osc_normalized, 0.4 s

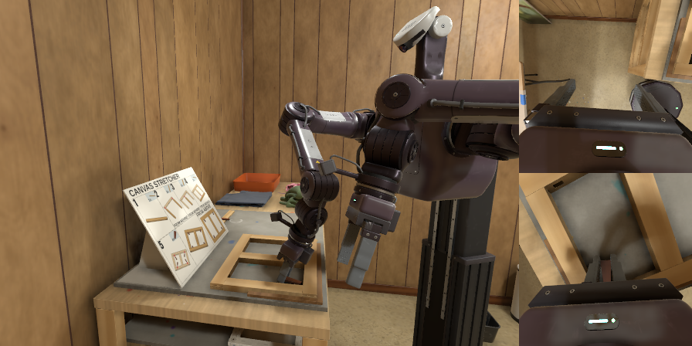R 459 -16 29, 25 -25 -94, -70 -71 0, 18. L 452 291 212, 34 5 -94, -39 -90 -19, 110. Base. Camera 703 688 444, -24 -96 -17, -97 24 0

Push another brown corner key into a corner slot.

[-0.068, 0.063, 0.001, 0.000, -0.013, -0.011, 0.99, 0.000, 0.000, 0.000, 0.000, 0.000, 0.000, -1.00, 0.000, 0.000, 0.000]
